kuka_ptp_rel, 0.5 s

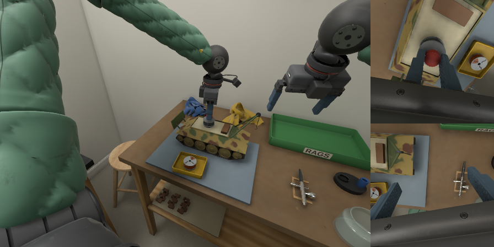R joints 99 27 -73 118 -92 95 63, 627 66 264, 30 17 -94, 48 -88 0, 110. L joints -25 138 20 123 -57 59 159, 622 323 151, 0 0 -100, -90 -43 0, 25. Torso joints 478. Camera 129 57 476, 65 52 -55, 62 -79 0

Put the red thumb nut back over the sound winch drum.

R: PTP_REL {A1 -0.05, A2 0.07, A3 0.00, A4 0.03, A5 -0.02, A6 -0.04, A7 -0.04}
L: PTP_REL {A1 -4.97, A2 -6.98, A3 8.45, A4 -0.05, A5 -6.16, A6 7.47, A7 -52.20}
L: GRIP(0.0)
